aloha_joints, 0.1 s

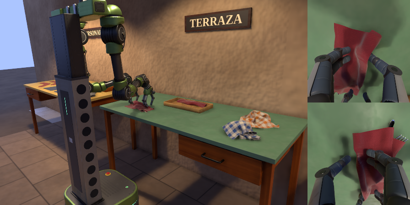R joints -26 2 100 -18 -66 -152, 504 -46 839, 0 0 -100, -100 0 0, 37, tips 0 -28 145, 12 26 146, -12 27 147. L joints -18 -6 108 -16 -65 -155, 478 120 837, 0 1 -100, 100 8 0, 37, tips 0 28 146, 12 -27 147, -12 -26 146. Torso joints 660. Base. Camera -742 -1417 1355, 67 70 -26, 72 -70 -4
[-0.320, -0.099, 1.885, -0.285, -1.141, -2.714, 0.29, 0.000, 0.028, 0.146, 0.012, -0.027, 0.147, -0.012, -0.026, 0.146, -0.460, 0.031, 1.750, -0.314, -1.151, -2.650, 0.29, 0.000, -0.028, 0.145, 0.012, 0.026, 0.146, -0.012, 0.027, 0.147, 0.660, 0.000, 0.000, 0.000]

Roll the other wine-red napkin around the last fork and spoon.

[-0.315, -0.098, 1.929, -0.277, -1.184, -2.732, 0.30, 0.000, 0.028, 0.146, 0.012, -0.027, 0.147, -0.012, -0.027, 0.146, -0.454, 0.024, 1.800, -0.305, -1.192, -2.670, 0.29, 0.000, -0.027, 0.145, 0.012, 0.026, 0.146, -0.012, 0.027, 0.147, 0.660, 0.000, 0.000, 0.000]
